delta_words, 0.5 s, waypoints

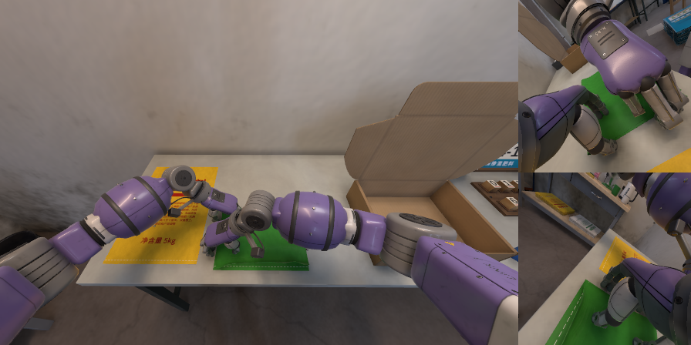R -106 549 213, -1 100 0, -100 -1 1, 50, tips 15 14 124, 24 79 125, 6 79 125, -10 40 66. L -102 550 309, 2 100 0, -100 2 1, 49, tips 15 -14 124, 24 -78 125, 7 -78 125, -10 -40 66. Base. Head 0 46. Camera 1385, 0 72 70, 100 0 0

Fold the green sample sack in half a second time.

R right 1 down 3 tipaway 0 close 3t500503500i500499500m500500500r500500500 L right 5 down 3 tipleft 1 close 15t500493501i500508500m500508500r500500500 B500500500
